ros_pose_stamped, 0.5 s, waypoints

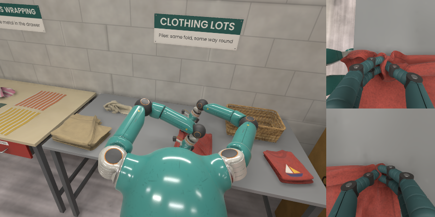R 609 -127 27, 10 42 -90, 95 -31 -4, 0, tips 0 -11 145, 12 2 146, -12 1 146. L 334 -47 37, 10 42 -90, 95 -31 -3, 0, tips 0 14 145, 12 -1 147, -12 -2 146. Base. Camera -430 81 828, 85 -5 -52, -4 -100 4
right_pose: {position: {x: 0.6094, y: -0.1272, z: 0.0266}, orientation: {x: -0.793, y: -0.569, z: -0.166, w: 0.143}}
right_gripper: {position: 0.0000}
right_thumb: {thumb_x: 0.0000, thumb_y: -0.0111, thumb_z: 0.1452}
right_index: {index_x: 0.0115, index_y: 0.0021, index_z: 0.1458}
right_middle: {middle_x: -0.0115, middle_y: 0.0009, middle_z: 0.1457}
left_pose: {position: {x: 0.3344, y: -0.0467, z: 0.0366}, orientation: {x: -0.790, y: -0.571, z: -0.170, w: 0.145}}
left_gripper: {position: 0.0000}
left_thumb: {thumb_x: 0.0000, thumb_y: 0.0145, thumb_z: 0.1452}
left_index: {index_x: 0.0115, index_y: -0.0009, index_z: 0.1467}
left_middle: {middle_x: -0.0115, middle_y: -0.0022, middle_z: 0.1459}
base: {forward: 0.0000, left: 0.0000, turn_left: 0.000}

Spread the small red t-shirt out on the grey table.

right_pose: {position: {x: 0.6094, y: -0.1255, z: 0.0294}, orientation: {x: -0.771, y: -0.554, z: -0.241, w: 0.202}}
right_thumb: {thumb_x: 0.0000, thumb_y: 0.0144, thumb_z: 0.1307}
right_index: {index_x: 0.0115, index_y: -0.0159, index_z: 0.1360}
right_middle: {middle_x: -0.0115, middle_y: -0.0178, middle_z: 0.1353}
left_pose: {position: {x: 0.3349, y: -0.0450, z: 0.0412}, orientation: {x: -0.770, y: -0.557, z: -0.238, w: 0.201}}
left_thumb: {thumb_x: 0.0000, thumb_y: -0.0119, thumb_z: 0.1310}
left_index: {index_x: 0.0115, index_y: 0.0198, index_z: 0.1342}
left_middle: {middle_x: -0.0115, middle_y: 0.0158, middle_z: 0.1356}
